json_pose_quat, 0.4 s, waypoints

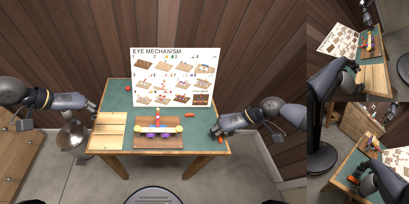R 386 -304 895, 0 0 -100, -1 100 0, 37, tips 15 21 125, 24 73 126, 6 73 125, -10 40 66, -21 39 60. L 387 252 1034, 0 0 -100, -50 87 0, 37, tips 15 -21 125, 23 -72 125, 6 -73 126, -10 -41 66, -21 -39 59. Base. Head 0 52. Camera 125 0 1473, 61 0 -79, 0 -100 0
{"right": {"position": [0.386, -0.304, 0.895], "rotation": [0.000, 0.005, -1.000, 0.002], "gripper": 0.037, "thumb": [0.015, 0.021, 0.125], "index": [0.024, 0.073, 0.126], "middle": [0.006, 0.073, 0.125], "ring": [-0.010, 0.040, 0.066], "little": [-0.021, 0.039, 0.060]}, "left": {"position": [0.387, 0.252, 1.034], "rotation": [0.001, 0.259, -0.966, 0.002], "gripper": 0.037, "thumb": [0.015, -0.021, 0.125], "index": [0.023, -0.072, 0.125], "middle": [0.006, -0.073, 0.126], "ring": [-0.010, -0.041, 0.066], "little": [-0.021, -0.039, 0.059]}, "base": [0.000, 0.000, 0.000], "head": [0.001, 0.909]}

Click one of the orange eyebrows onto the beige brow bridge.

{"right": {"position": [0.386, -0.304, 0.878], "rotation": [-0.001, 0.005, -1.000, 0.002], "index": [0.023, 0.073, 0.126], "middle": [0.006, 0.073, 0.126], "ring": [-0.010, 0.040, 0.065], "little": [-0.021, 0.039, 0.059]}, "left": {"index": [0.024, -0.073, 0.126], "ring": [-0.011, -0.041, 0.066], "little": [-0.021, -0.039, 0.060]}, "head": [0.000, 0.907]}
